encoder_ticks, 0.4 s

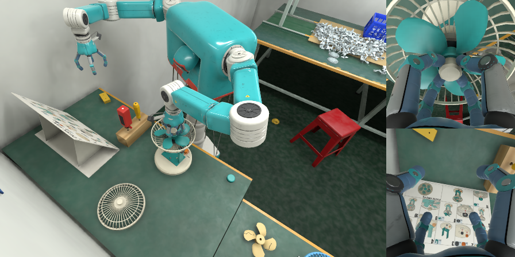R joints 74 47 -53 91 85 -104 -25, 495 -204 318, 1 0 -100, 14 99 0, 89, tips 0 -51 123, 52 0 123, 0 51 123, -51 0 123. L joints 79 74 -84 138 86 -75 -154, 308 254 232, 0 0 -100, 58 -81 0, 23, tips 0 19 122, 19 0 122, 0 -18 122, -18 0 122. Torso joints 549. Base. Camera 547 716 901, -37 -51 -78, -86 51 8
2893,2578,1450,3085,3015,860,1765,89,0,-51,123,52,0,123,0,51,123,-51,0,123,2949,2894,1087,3617,3030,1194,294,23,0,19,122,19,0,122,0,-18,122,-18,0,122,549,0,0,2048

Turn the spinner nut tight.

2894,2577,1449,3082,3014,860,1764,90,0,-52,123,52,0,123,0,52,123,-52,0,123,2948,2894,1088,3613,3033,1193,158,9,0,8,117,5,0,115,0,-3,115,-1,0,114,549,0,0,2048
